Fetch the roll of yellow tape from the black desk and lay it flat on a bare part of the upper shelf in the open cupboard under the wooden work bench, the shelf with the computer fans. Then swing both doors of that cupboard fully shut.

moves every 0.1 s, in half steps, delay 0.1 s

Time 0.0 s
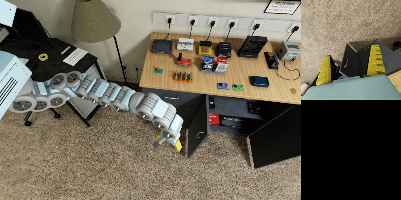C558 R514712314500600499418501558092e464647341

hold
B500503502
B500510506
B500519512
B501529518
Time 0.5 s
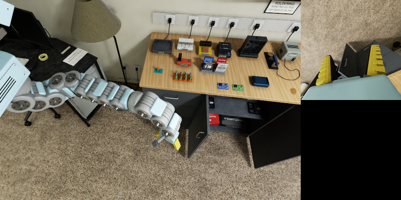C558 R511712317500600499417501556092e459647344

B502538523
B502546528
B503553533
B505558536
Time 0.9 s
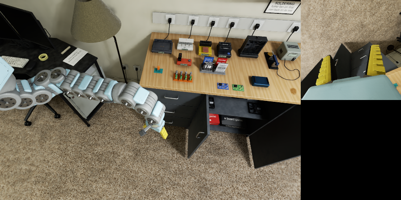C558 R491712334500600499413501549092e438647356

B508562539
B510565540
B511566541
B514565541
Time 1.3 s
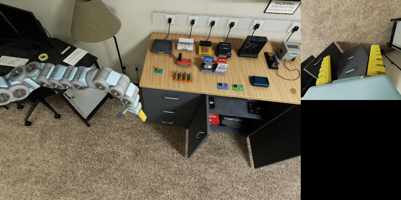C558 R460712359500600499407501538092e404647374

B516563541
B517560539
B517555536
B517549532
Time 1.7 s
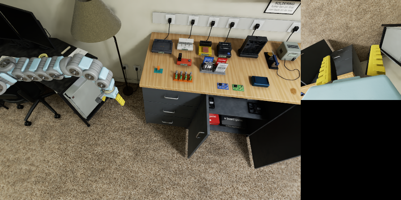C558 R427712383501600499404501527092e371647391

B516542528
B514534523
B511526518
B507517512
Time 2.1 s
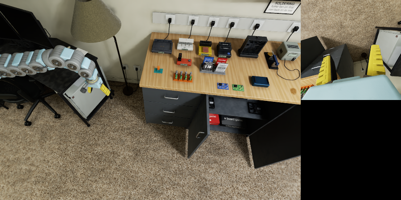C558 R406712397501600499402501519092e349647401

B503506506
hold
hold
hold
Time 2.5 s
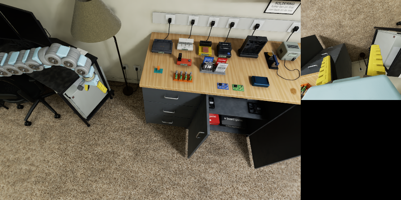C558 R404712399501600499402501518092e347647403

hold
R501502504500498500500
R506514521495490495500
R512526543492482489500
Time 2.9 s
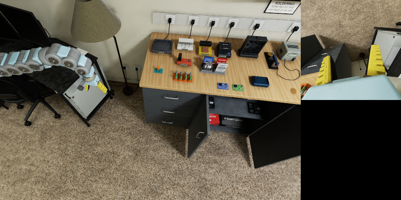C558 R405713401502600498401502515092e347648404

R513536563490476488500
R517542568487472484500
R514544575487468482500
R510542577487468482500
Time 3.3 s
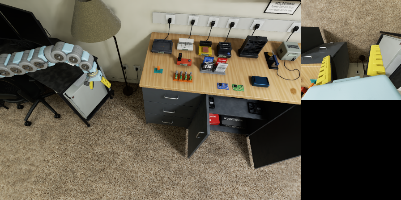C558 R408722415513599491401513494092e342657416

R508540576487468482500
R500540575487468482500
R494536576487468482500
R488536577487468482500
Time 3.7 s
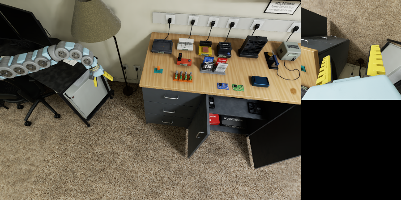C558 R408731432527595486407522469092e335668427

R482534579487466482500
R473534574487466484500
R469530573489468484500
R464528572487468484500
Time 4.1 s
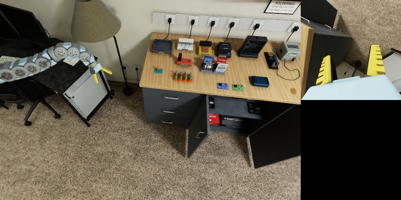C558 R403738448542589485421528445092e323682435

R456530569487468484500
R451528568487468484500
R446526563487468486500
R444522561487468486500
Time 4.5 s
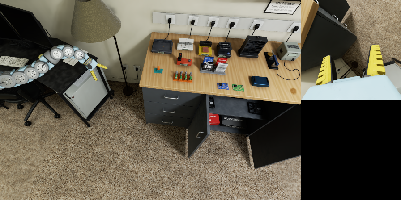C558 R392743463555583488441529425092e311696436

R439522558487468486500
R433522557489468486500
R426520552489468486500
R421520547488468488500
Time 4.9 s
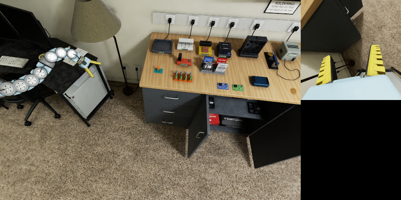C558 R377748476566575496464526410092e302709432

R417516548488468488500
R415514544490468488500
R409514537490468488500
R408510533488468488500
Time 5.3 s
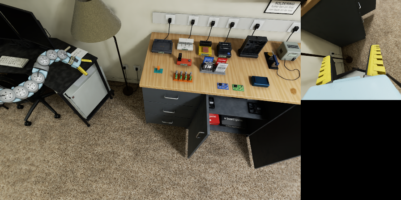C558 R357751485573568507490520403092e293717427

R406508531490466488500
R404506530490466488500
R403506524490466488500
R401502524492466489500
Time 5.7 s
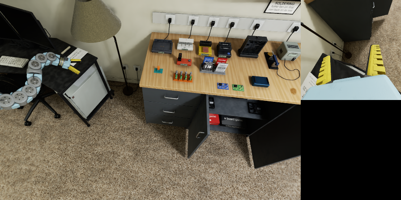C558 R335753492576562521518511402092e286722422

R400502518492466489500
R399502516492466491500
R401500516492466491500
R401498514494466491500e474510482
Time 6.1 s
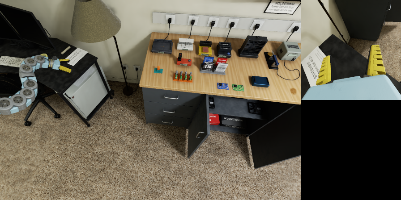C558 R312753495572558538544503410092e280725417

R401498514495464493500e477508484
R403498516495464495500e481504487
R408496517495464495500
R408496519495464495500
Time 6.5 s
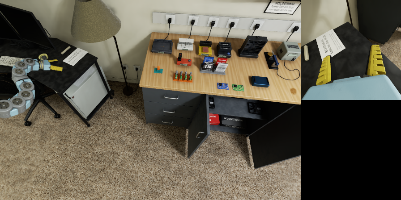C558 R290753498563556554567497426092e275726413

R409496525498464498500
R408498531498462500500
R409498535498462500500e483502509
R410498539498464500500e478508512
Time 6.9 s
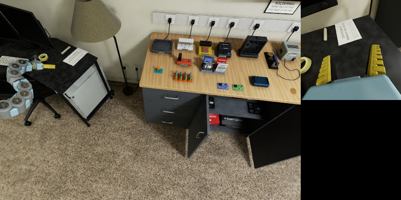C558 R269753504546557568585494448092e271726414

R409500547498462502500e479506520
R410500555499462504500e483500528
R411500561499464506500e480496534
R410500563499464508500e477496539
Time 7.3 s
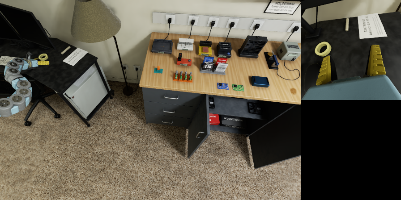C558 R248754515525559577596495473092e266726420

R420504561499468508500
R429504556501472506500
R445500547501478506500
R460498536501484506500
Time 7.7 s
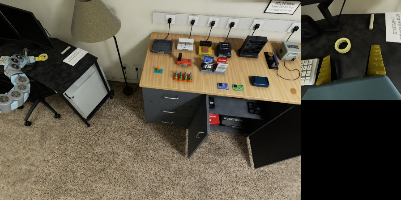C558 R231755526505560580600499494092e260726428

R483500519
R495500507
hold
hold
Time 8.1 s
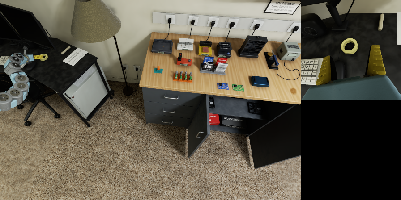C558 R229756529502560580600500498092e259726430

R502498502500500500500
R502498502
R500506510498500500500
R495520529496502501500
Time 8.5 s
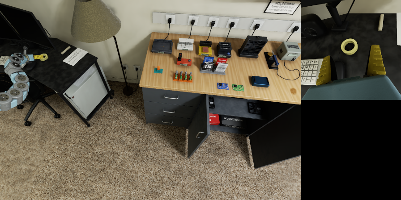C558 R229756530502561579600500498092e258725431

R490530547492504499500
R488532555490504500500
R489536553492504499500
R493538542494504499500
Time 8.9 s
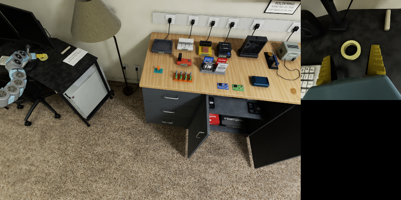C558 R227764541503566575600500495092e248726440

R496536533
R499532529
R502530522
R499526518
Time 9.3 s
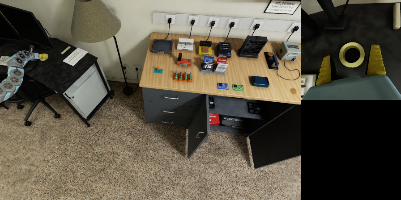C558 R226771548504567574600500494092e240727444

R500522512
hold
hold
hold
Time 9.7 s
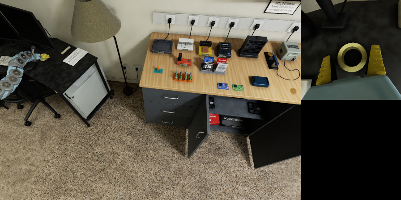C558 R226774549504567574600500494092e238727445

R500500500498500500460
R500500500498500500460
R500498502500500500460
R500500500500500500460
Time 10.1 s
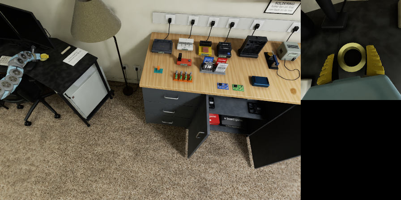C558 R226774549504567574600500494073e237727446

R500500500500500500490
R502500500500500500490
R500500500500500500490
R500500500500500500490
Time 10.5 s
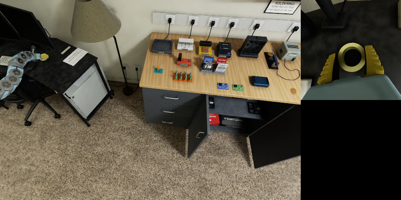C558 R226774549504567574600500494071e238727446

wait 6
R502500502
hold
hold
hold
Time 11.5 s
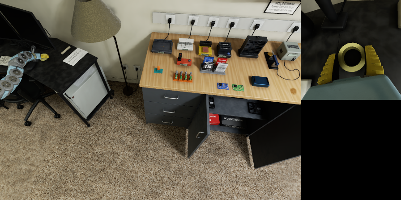C558 R227774549504567574600500494071e238727446

R500476480
R501452459
R506446444500502500500
R512444441500504500500
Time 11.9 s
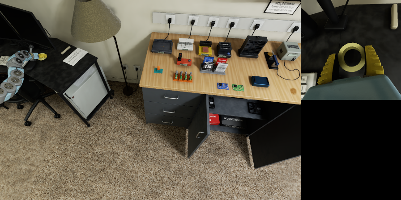C558 R227767543505567574600500494071e243726443

R533452437500510500500
R557466435498518500500
R576478437498522500500
R585486440500526500500
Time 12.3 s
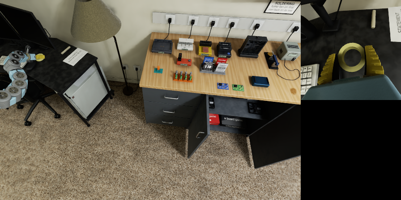C558 R238757528514566573598500482071e259723432

R589488439500528500500e549500458
R587484439500528500500e545498459
R589484439500528500500e543496460
R590486439500528498500e540496460
